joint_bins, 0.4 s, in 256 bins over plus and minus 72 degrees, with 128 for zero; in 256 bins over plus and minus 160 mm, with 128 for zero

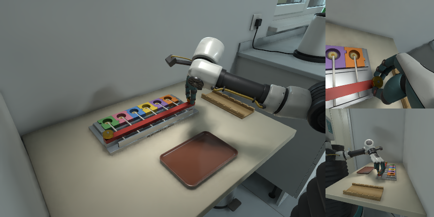R joints 15 8 87 -27 -86 66, 472 -377 56, 0 0 -100, 36 -93 0, 20, tips 14 27 124, 25 63 125, 6 63 125, -10 42 56, -22 41 51. Torso joints 426. Base. Camera 340 285 425, 29 -80 -53, -93 -36 2

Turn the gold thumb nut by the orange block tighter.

131 126 124 124 123 137 15 128 128 128 128 128 128 128 128 128 128 129 128 128 128 128 128 128 128 128
